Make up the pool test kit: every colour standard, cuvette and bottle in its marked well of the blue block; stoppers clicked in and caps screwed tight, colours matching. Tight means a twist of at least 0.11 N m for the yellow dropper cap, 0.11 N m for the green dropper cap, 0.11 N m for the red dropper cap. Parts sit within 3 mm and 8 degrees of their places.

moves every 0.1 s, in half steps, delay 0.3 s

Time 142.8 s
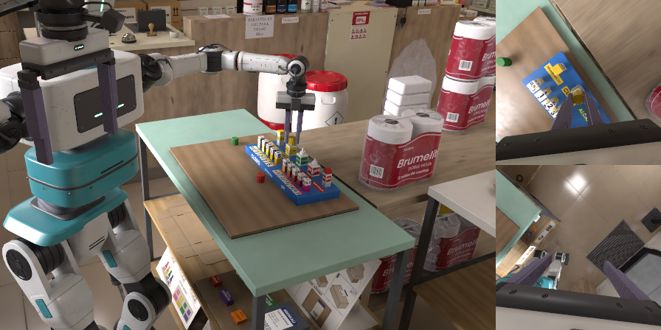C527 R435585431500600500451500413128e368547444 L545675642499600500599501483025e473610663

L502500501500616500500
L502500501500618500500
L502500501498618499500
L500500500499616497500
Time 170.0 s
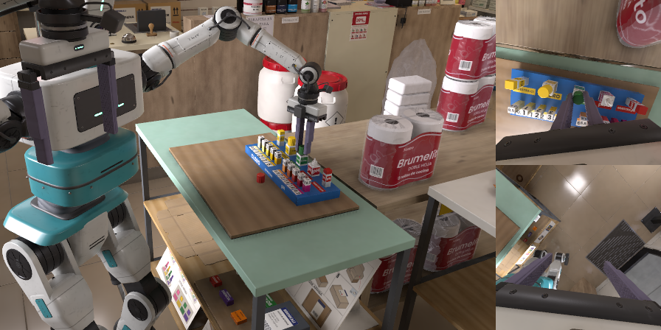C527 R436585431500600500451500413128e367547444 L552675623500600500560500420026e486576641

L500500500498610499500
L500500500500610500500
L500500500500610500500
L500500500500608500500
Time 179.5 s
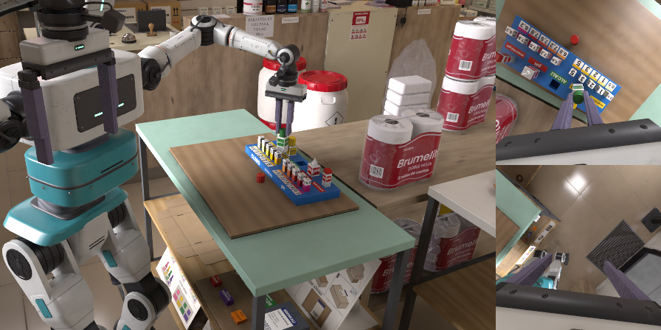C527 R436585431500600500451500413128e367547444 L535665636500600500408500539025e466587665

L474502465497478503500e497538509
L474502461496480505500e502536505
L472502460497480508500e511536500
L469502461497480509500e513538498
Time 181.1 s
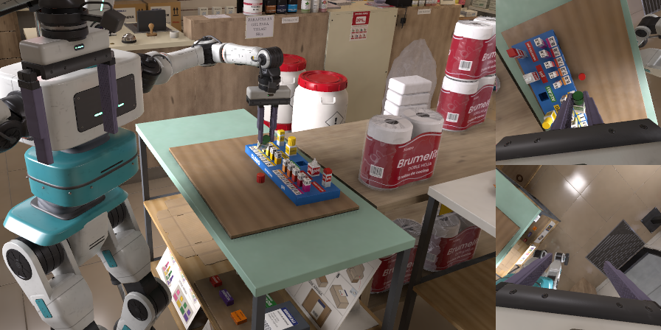C527 R436585431500600500451500413128e367546444 L520661610500600500402500479025e470605665

Re500502500 L495480483500488500500e509490493
L495484485500490500500e509494493
L496486488500492500500e506496494
L497488490500494500500e506494496
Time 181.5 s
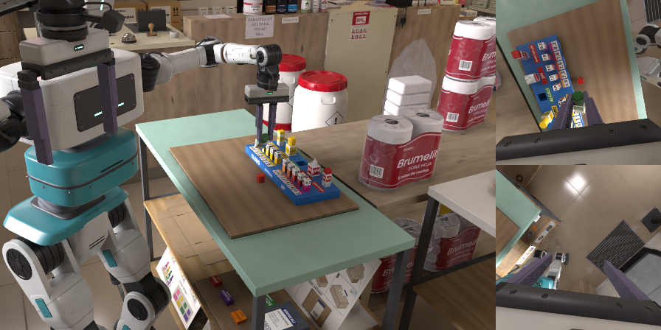C527 R435585431500600500451500413128e367546444 L519658607500600500404500472025e472604663

Re498500499 L498488493500494500500e503494497
L498490495500494500500e501496498
L499492496e499498497
L499494497500498500500e499498497
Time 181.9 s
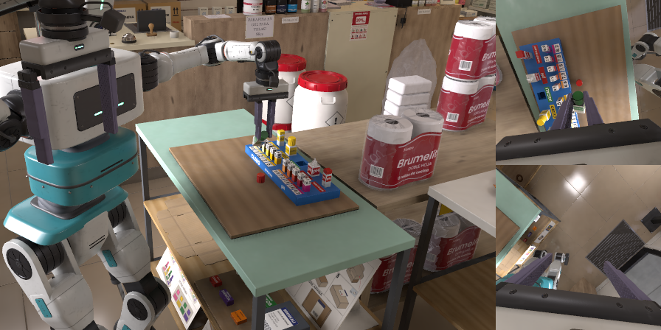C527 R436585431500600500451500413128e367546443 L518654604500600500406500465025e474603662

L499496497e501498498
L499498497500498500500
hold
hold
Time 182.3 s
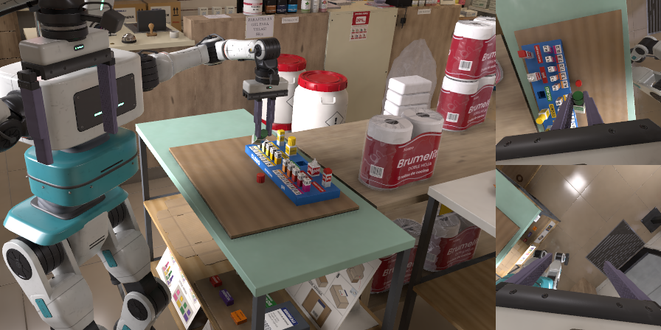C527 R435585431500600500451500413128e367547443 L517652603500600500408500462025e474602662

L502500501500500500515
hold
L500500500
hold
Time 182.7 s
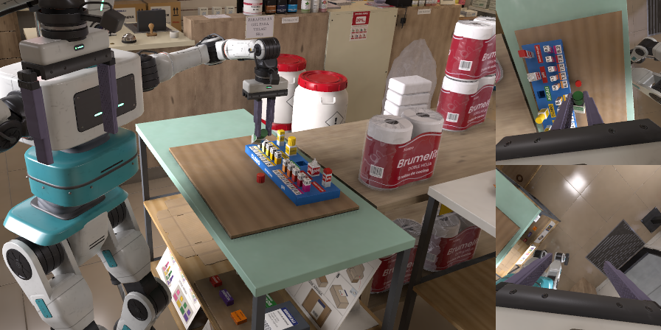C527 R436585431500600500451500413128e367547444 L517652602500600500408500461025e474602662

hold
hold
hold
L500496500500494500500
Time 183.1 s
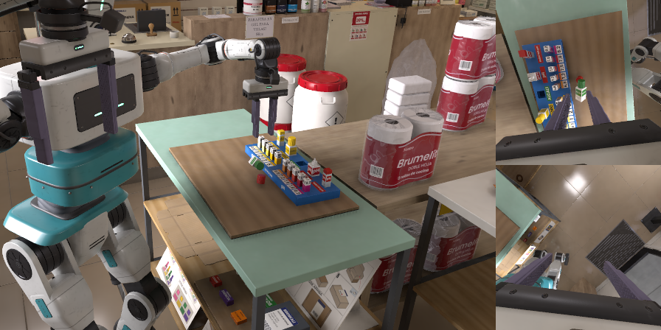C527 R435585431500600500451500413128e367547444 L517652602500600500408500461040e474602662

L500506500500484500500
L500554500500476500500
L502602501499468502500
L499618502499466502500
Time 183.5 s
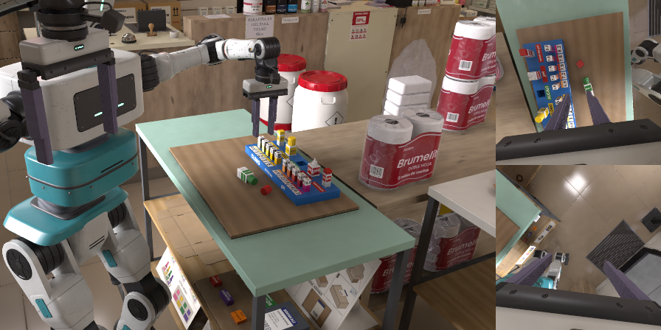C527 R435585431500600500451500413128e367547444 L517652602500600500409500458040e475602662

L499610502500470500500
L500586500499480497500
L500560500499490497500
L500530500
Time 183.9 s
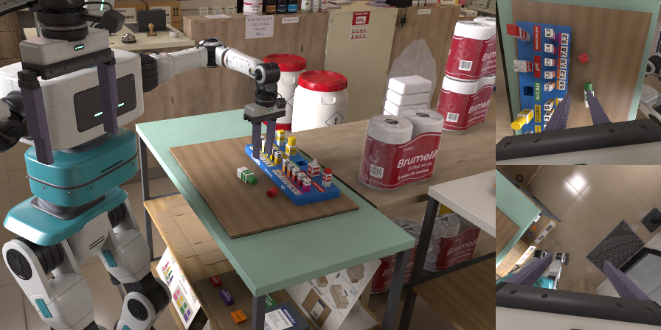C527 R436585431500600500451500413128e367547444 L517673603499600500422499438040e473604663

hold
hold
L498498499502500501508
L487490500513504511500
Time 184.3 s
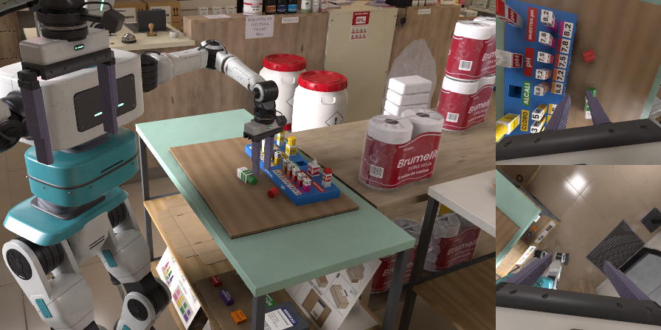C527 R436585431500600500451500413128e367547444 L517684603500600500426500432040e473606662

Re500502500 L476482502527508525500e553494455
L473484503539510533500e575494427
L474486507550512539500e587496406
L471488509553514543500e582502392
Re500500500 L475488506552516538500e568496389
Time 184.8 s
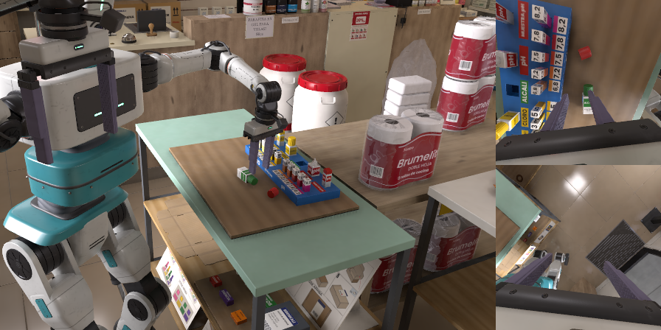C527 R435585432500600500451500413128e367547444 L514682603491599510424499435048e479606658

L475502504541512528500e551496408
L479514499528508517500e530498434
L487514502514504509500e515502465
Le505502491
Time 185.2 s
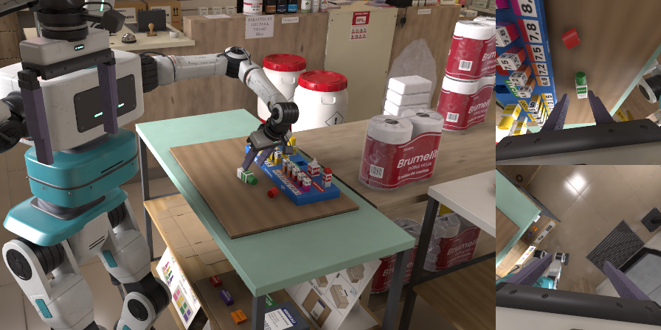C527 R436585431500600500451500413128e367547444 L509680604466581548418499443048e496605635

L500500500
hold
L500502500
L500516500500498500500e505498493
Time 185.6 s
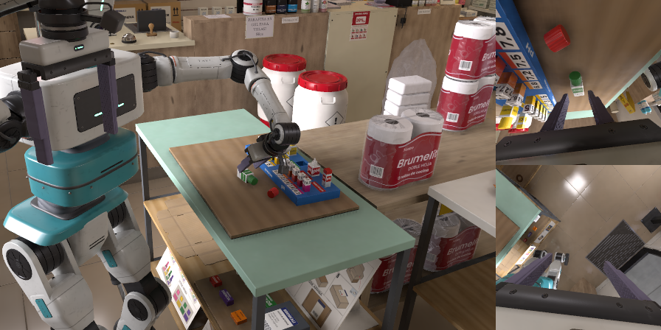C527 R436585431500600500451500413128e367547443 L506682604462571559416500446048e500605626

L498530499e505496487
L500534500e506500489
L500530500
L500522500
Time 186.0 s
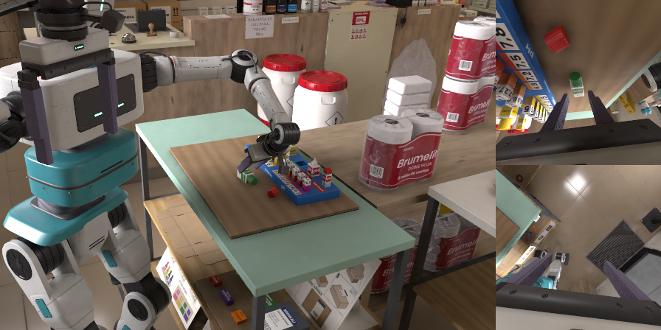C527 R435585431500600500451500413128e367547443 L506683604461571559416500445048e500605626

L500514500500500500473
hold
hold
hold
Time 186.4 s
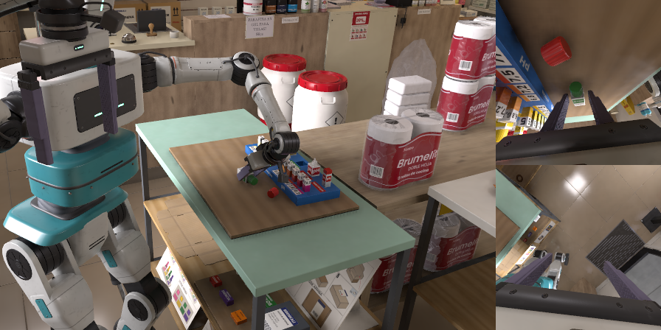C527 R436585431500600500451500413128e367547444 L506689604461571559417500445048e501606623

hold
hold
L500496500497498497500
L503474499488488491491
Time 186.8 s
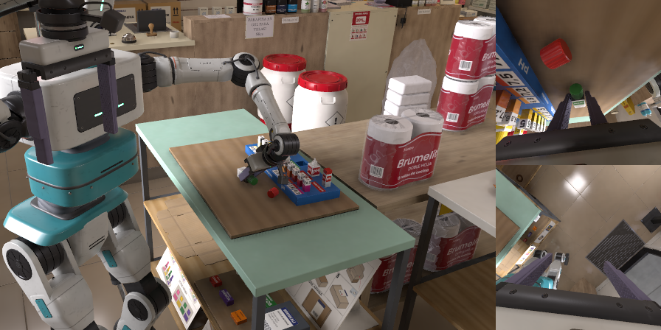C527 R435585431500600500451500413128e367547444 L506690604461571559417500445030e501606623

L506448496478476484500
L514436497469464474500
L524432498466454466500
L537436505466452460500
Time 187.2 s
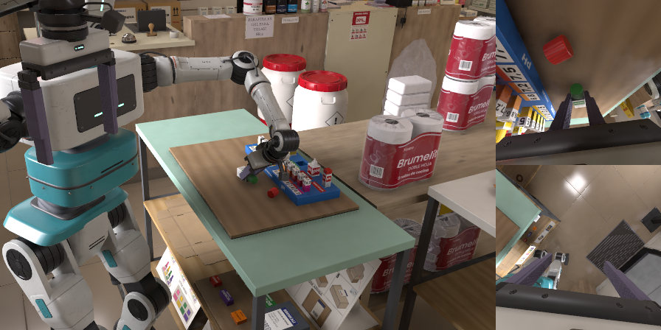C527 R436585431500600500451500413128e367547444 L506689604461573557417500444029e500605627

L549442512469452457500
L563452519474452454500
L572462524479452452500
L578472531482454449500
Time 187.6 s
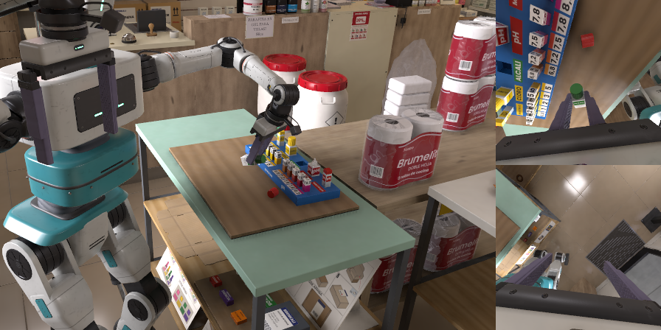C527 R435585431500600500451500413128e367547443 L511673604471593521441500419029e487600650

L585478535488454447500
L586486540492452446500
L584496543498452446500
L580514544503452444500
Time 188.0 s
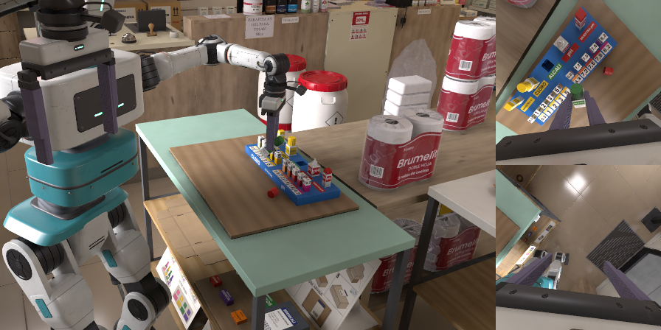C527 R435585431500600500451500413128e367547443 L527664609505600499475500403029e472603664

L572530541509452446500
L550548531512456449500
L529556519514462456500
L512544507508478473500
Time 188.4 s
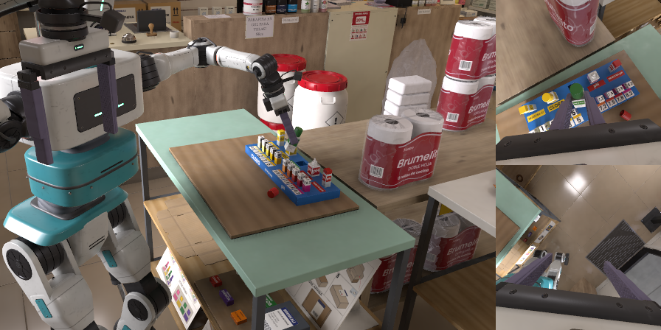C527 R435585431500600500451500413128e367547444 L545664619544589506513500401029e463607669

L502528501
hold
L498504499502500501500
hold
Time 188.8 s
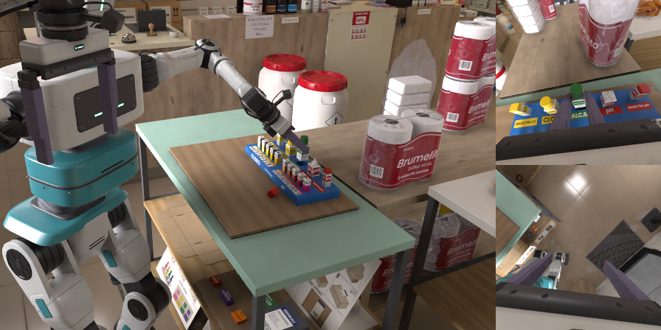C527 R436585431500600500451500413128e367547444 L553674623565571527539499408029e469606666

hold
L500506500498500499500
L498510499
L497516501
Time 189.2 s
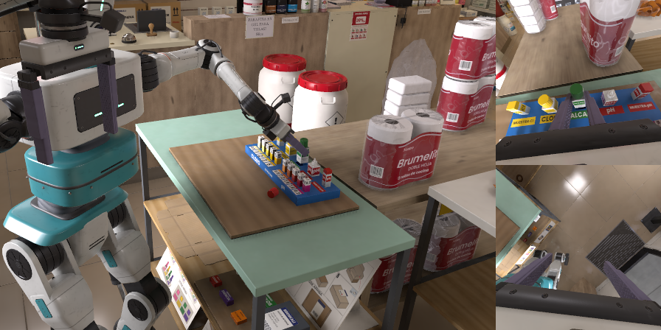C527 R436585431500600500451500413128e367547444 L553675623565571528539500408029e470606665

L498522499499500502500
L500526500
L500526500
L500516500
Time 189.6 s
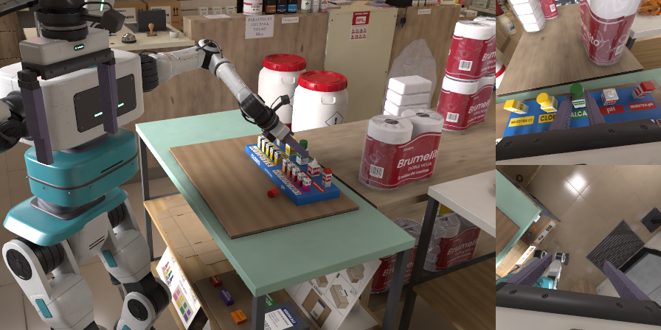C527 R435585431500600500451500413128e367547444 L553677623566571527539499408029e470607665

hold
hold
L500502500498502499517
hold
